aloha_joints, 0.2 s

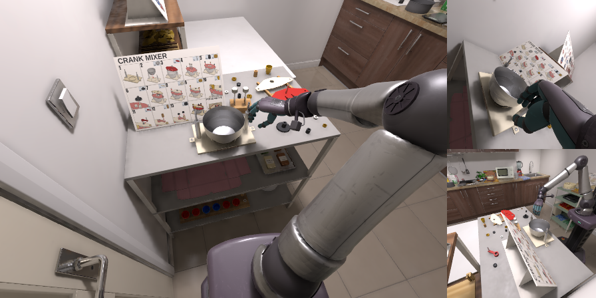R joints 51 28 31 103 56 55 -115, 536 -40 119, 23 28 -93, 54 76 36, 24, tips 15 27 124, 20 66 125, 4 66 125, -12 67 121, -27 69 109. Torso joints 614. Base. Camera 17 144 633, 62 -7 -78, -11 -99 0
[0.891, 0.493, 0.533, 1.789, 0.985, 0.952, -2.015, 0.25, 0.015, 0.027, 0.124, 0.020, 0.066, 0.125, 0.004, 0.066, 0.125, -0.012, 0.067, 0.121, -0.027, 0.069, 0.109, 0.614, 0.000, 0.000, 0.000]

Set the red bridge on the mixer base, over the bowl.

[0.868, 0.476, 0.461, 1.782, 0.959, 0.819, -1.890, 0.25, 0.015, 0.027, 0.124, 0.020, 0.066, 0.125, 0.004, 0.066, 0.125, -0.012, 0.066, 0.122, -0.028, 0.068, 0.109, 0.614, 0.000, 0.000, 0.000]
